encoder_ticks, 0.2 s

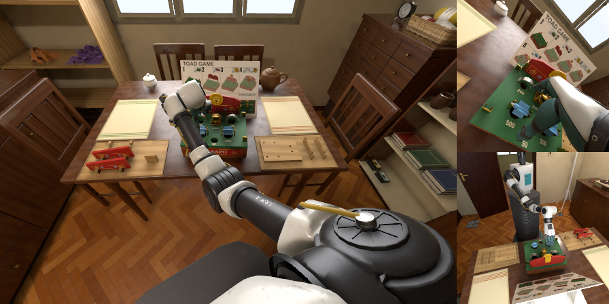R joints 47 -5 66 -25 -80 30, 658 -245 172, -1 -3 -100, 86 -50 1, 96, tips 15 -12 123, 21 103 125, 4 106 126, -13 105 122, -28 102 104. Torso joints 347. Base. Head -30 48. Camera 78 -42 684, 55 -33 -77, -50 -87 2
2582,1990,2804,1767,1140,2386,96,15,-12,123,21,103,125,4,106,126,-13,105,122,-28,102,104,347,0,0,2048,1707,2596

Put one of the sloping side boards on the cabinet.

2583,1989,2800,1765,1141,2387,96,15,-12,123,21,106,124,4,107,126,-13,106,122,-28,104,102,347,2,2,2058,1708,2596
